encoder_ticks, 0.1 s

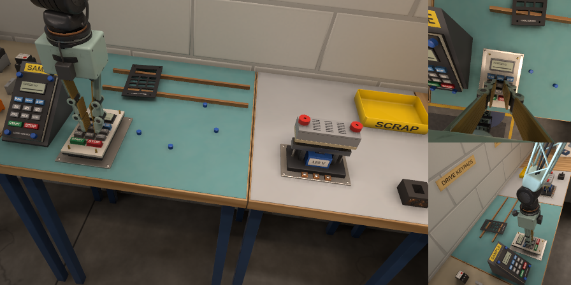R joints 9 30 130 1 20 -10, 591 -87 70, 0 0 -100, 1 -100 0, 21. Torso joints 146. Camera -35 -448 669, 71 5 -70, 13 -99 6
2149,2389,3527,2054,2275,1938,21,146

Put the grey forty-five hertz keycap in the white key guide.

2149,2388,3527,2054,2275,1938,36,146
